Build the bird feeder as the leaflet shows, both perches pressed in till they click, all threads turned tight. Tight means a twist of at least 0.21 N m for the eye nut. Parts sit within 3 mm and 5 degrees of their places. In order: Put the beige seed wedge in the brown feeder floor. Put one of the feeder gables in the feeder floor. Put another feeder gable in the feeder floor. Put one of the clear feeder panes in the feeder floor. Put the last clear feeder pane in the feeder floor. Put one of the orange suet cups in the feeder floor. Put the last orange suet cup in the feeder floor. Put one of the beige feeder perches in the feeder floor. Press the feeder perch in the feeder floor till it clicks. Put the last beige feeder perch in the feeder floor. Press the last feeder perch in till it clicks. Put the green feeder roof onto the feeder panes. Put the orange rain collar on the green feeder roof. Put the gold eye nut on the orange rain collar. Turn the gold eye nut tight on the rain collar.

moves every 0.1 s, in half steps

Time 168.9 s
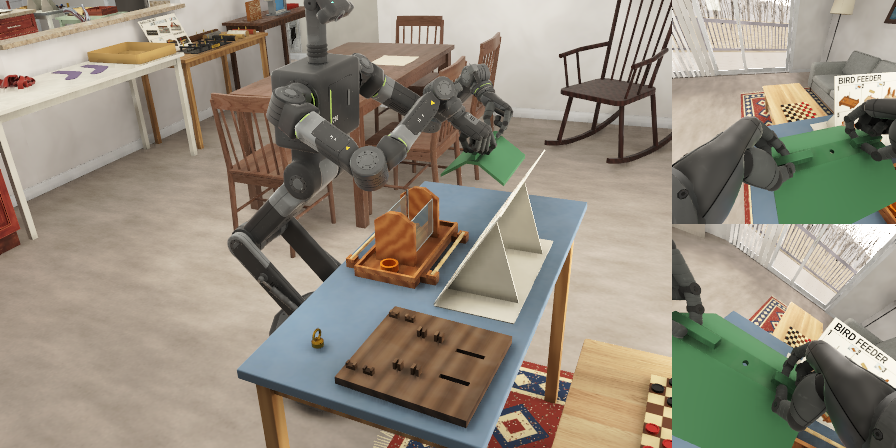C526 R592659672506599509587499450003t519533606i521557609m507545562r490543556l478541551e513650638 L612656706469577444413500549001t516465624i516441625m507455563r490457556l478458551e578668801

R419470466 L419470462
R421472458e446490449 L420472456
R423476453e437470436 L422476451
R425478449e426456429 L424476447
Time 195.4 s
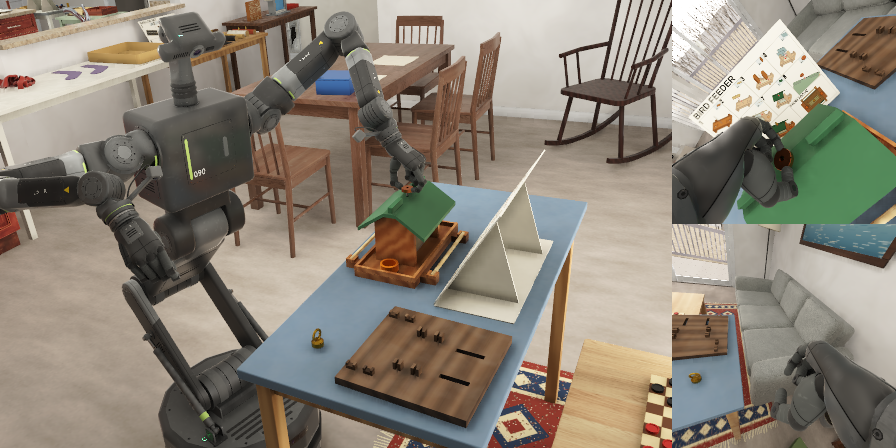C526 R412649513540591509539492408011t518529607i518565608m507544574r490540566l479539560e305612546 L538665629500600500422500563014t517474607i518434608m506456563r490458556l478459551e504574709

L500510500
L500510500
L500510500499500499500
L500510500
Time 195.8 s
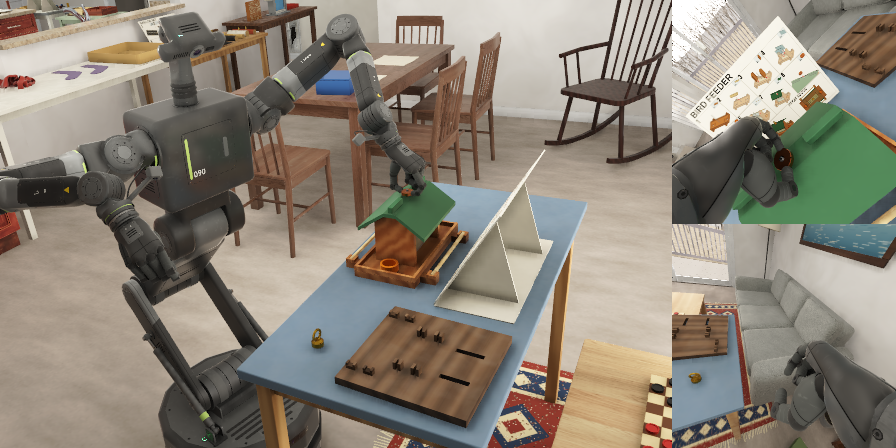C526 R412649513540591509539492408011t518529607i518565608m507544574r490540566l479539560e305612546 L538668629501600500422501563014t517474607i518434608m506456563r490458556l478459551e506576709

L501510501
L500508500
L500506500
hold
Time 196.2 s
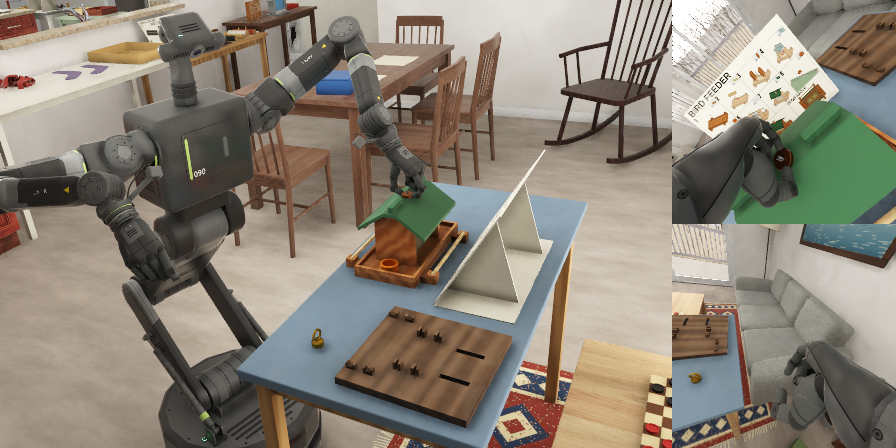C526 R412649513540591509539492408011t518529607i518565608m507544574r490540566l479539560e305612546 L538669629501600500422501563014t517474607i518434608m506456563r490458556l478459551e507577709

hold
Lt500496498i501506497
L501498501t500499499i500502499
Lt500501500i500499500
Lt500502500i500499500
L500498500t500503500i500498500
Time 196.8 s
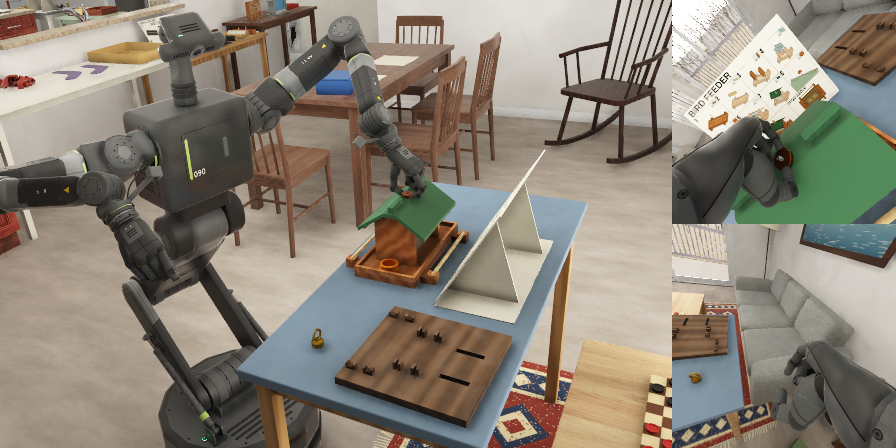C526 R412649513540591509539492408011t518529607i518565608m507544574r490540566l479539560e305612546 L538669629501600500422501563016t517475607i517433608m506456563r490458556l478459551e507577709

Lt500503500i500498500
Lt499505500i499494500m500500502r500501501l500501501
Lt499503500m500501506r500503503l500501504
Li499496499m500502507r500502506l500501503
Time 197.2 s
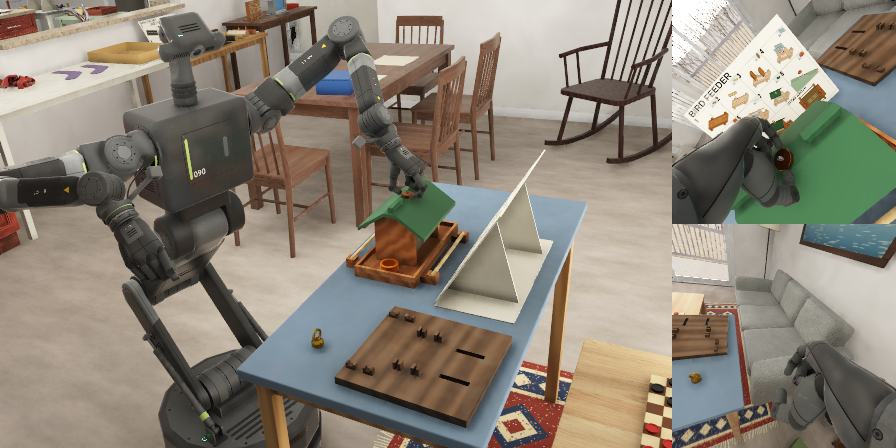C526 R412649513540591509539492408011t518529607i518565608m507544574r490540566l479539560e305612546 L538669629501600500422501563023t516480607i517427608m506456565r490459557l478459552e507577709

L500490500i500499499m500501507l501501506
L500474500m500500505
L489456488m500499504r500500502l501501504
L473444468r500500502
